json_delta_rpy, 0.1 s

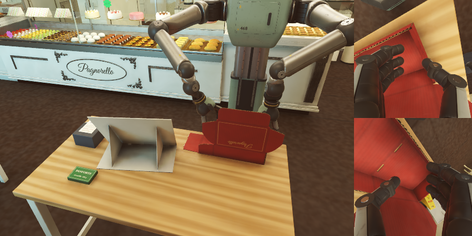R 487 -125 934, -18 50 -85, -75 49 45, 45, tips 0 -32 145, 23 31 146, 0 31 147, -23 31 147. L 488 104 916, -2 -3 -100, 51 86 -3, 31, tips 0 25 145, 23 -23 146, 0 -24 147, -23 -23 147. Base. Camera 1522 0 1642, -80 -25 -55, -28 96 -3

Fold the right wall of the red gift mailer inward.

{"right": {"position": {"x": 8.8, "y": -14.8, "z": 0.4}, "rotation": {"roll": 3.3, "pitch": 1.0, "yaw": -5.8}}, "left": {"position": {"x": -5.4, "y": -7.5, "z": -0.8}, "rotation": {"roll": 0.0, "pitch": 0.0, "yaw": -6.3}}}
